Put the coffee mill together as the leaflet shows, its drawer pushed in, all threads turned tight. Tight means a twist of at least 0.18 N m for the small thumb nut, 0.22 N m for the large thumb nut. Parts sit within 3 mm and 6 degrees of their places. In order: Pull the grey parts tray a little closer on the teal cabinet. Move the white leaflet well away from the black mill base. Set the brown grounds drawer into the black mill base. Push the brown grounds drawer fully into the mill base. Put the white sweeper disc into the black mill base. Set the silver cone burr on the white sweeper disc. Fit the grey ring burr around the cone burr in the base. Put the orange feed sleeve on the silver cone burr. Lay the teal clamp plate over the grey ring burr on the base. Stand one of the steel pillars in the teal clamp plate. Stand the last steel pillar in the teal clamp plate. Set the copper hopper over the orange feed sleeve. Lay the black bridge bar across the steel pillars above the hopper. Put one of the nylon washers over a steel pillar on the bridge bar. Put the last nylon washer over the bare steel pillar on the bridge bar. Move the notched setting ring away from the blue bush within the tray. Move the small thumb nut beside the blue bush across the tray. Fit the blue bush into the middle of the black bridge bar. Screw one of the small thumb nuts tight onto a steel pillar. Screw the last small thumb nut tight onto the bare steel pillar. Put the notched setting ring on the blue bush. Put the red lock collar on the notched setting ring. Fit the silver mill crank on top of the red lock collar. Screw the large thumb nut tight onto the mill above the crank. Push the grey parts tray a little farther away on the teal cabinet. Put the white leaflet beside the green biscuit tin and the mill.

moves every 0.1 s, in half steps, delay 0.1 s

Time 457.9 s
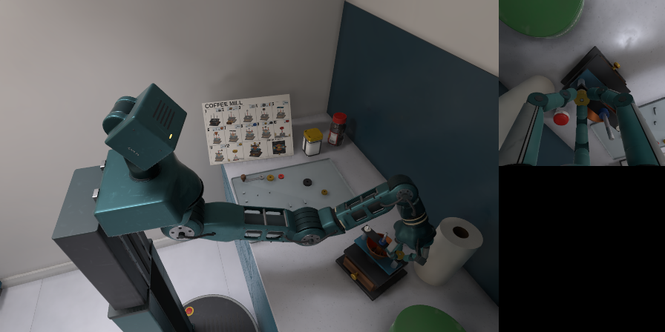C543 R609701365500600501432499574018t500482652i515509652m485509652e539674373

R498498500500544500500
hold
R498498498500504500500
Rm527484480
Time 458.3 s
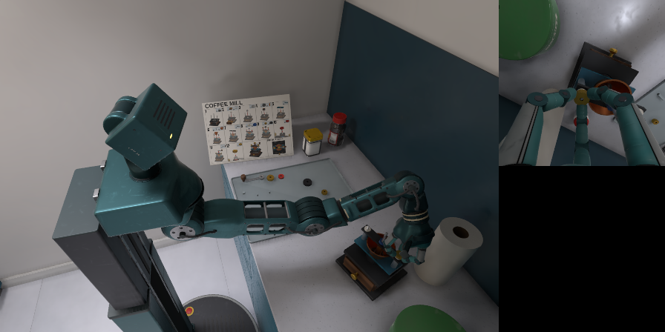C543 R610701365500600501459500591018t500481652i516509652m486508651e541667375

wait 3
Ri471482478m526484481
Ri471482478m526484481
Ri471481478m526484481
Ri471481478m526484481
Ri471481478m526484481
Ri471481478m526484481
Ri471481478m526484481
Ri471481478m526484481
Rt500521489i475483482m523486485
Rt500509496i489492494m510494495
R496498498500502500500t500499500i500500501m500500501
Rt500499500i501500500m499500500
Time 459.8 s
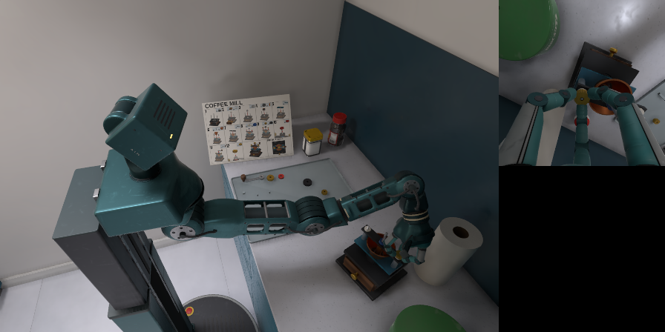C543 R610701365500600500460500592019t500481652i516509652m486508652e541666375

Rt500499500i501501500m499501500
R498500498500502500500t500499499i502501499m499500498
Rt500497500i503502500m499501499
Rt500497500m499501499
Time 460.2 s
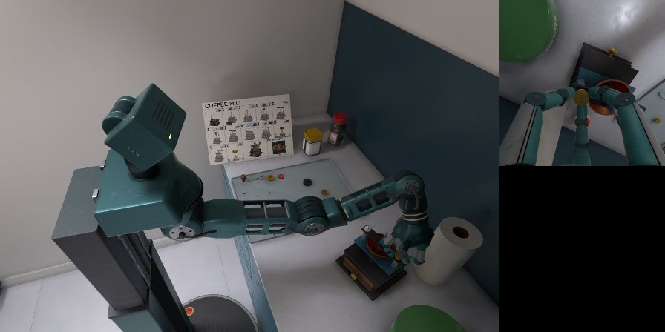C543 R609701365500600500462500592024t500479652i518510652m483510653e541666375

R500500500t500499500i502501500m499500499
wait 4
Rm499501501
Rt500499500i501500500m498501501
Rm498501501
Rm498501501
Rt500499501
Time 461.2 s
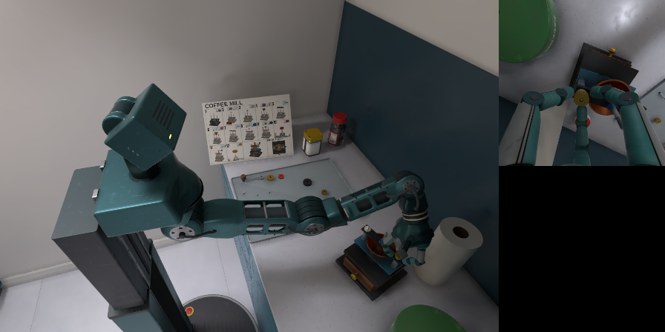C543 R609701365500600500462500592031t500476652i521512652m480512652e541666375

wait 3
Rt500497500i499500501m501500500
Rt500486500
Ri499500500
hold
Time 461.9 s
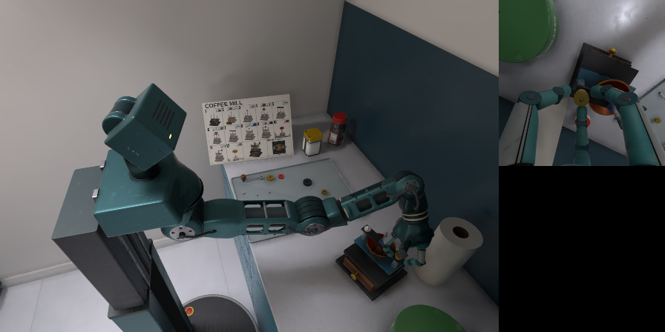C543 R609701365500600500462500592037t500468653i521512653m480512652e541666375

hold
hold
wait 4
R500500502500484500500
R498500504500468500500
